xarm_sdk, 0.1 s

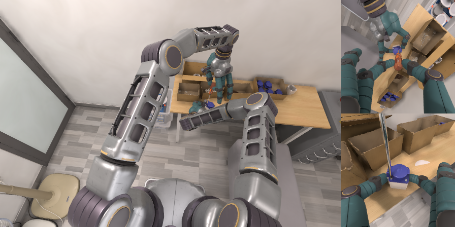R 804 -197 35, 72 -48 -50, -54 -84 3, 57, tips 0 -45 223, 37 136 228, 0 41 224, -37 125 232. L 804 -172 295, -4 1 -100, 82 57 -3, 19, tips 0 25 231, 37 -124 233, 0 -22 234, -37 -124 232. Camera 47 6 1167, 50 6 -86, 12 -99 0
right.set_servo_cartesian([803.7, -197.2, 35.4, 176.7, -60.2, -29.8])
right.set_gripper_position(241)
right.move_thumb(0.0, -45.0, 222.9)
right.move_index(36.8, 135.7, 228.2)
right.move_middle(0.0, 40.6, 224.3)
right.move_ring(-36.8, 124.7, 231.5)
left.set_servo_cartesian([803.8, -172.1, 294.8, -178.4, -1.6, 125.0])
left.set_gripper_position(79)
left.move_thumb(0.0, 25.4, 230.8)
left.move_index(36.8, -124.5, 232.6)
left.move_middle(0.0, -21.7, 233.5)
left.move_ring(-36.8, -124.0, 232.1)

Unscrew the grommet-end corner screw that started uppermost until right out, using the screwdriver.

right.set_servo_cartesian([803.7, -197.3, 35.2, 176.6, -60.1, -29.8])
right.set_gripper_position(180)
right.move_thumb(0.0, -29.7, 218.4)
right.move_index(36.9, 141.8, 223.7)
right.move_middle(0.0, 17.2, 216.0)
right.move_ring(-36.9, 124.4, 231.7)
left.set_servo_cartesian([804.2, -172.5, 294.8, -178.7, -1.1, 100.0])
left.set_gripper_position(17)
left.move_thumb(0.0, 9.0, 224.6)
left.move_middle(0.0, 5.5, 222.1)
left.move_ring(-36.9, -124.0, 232.1)
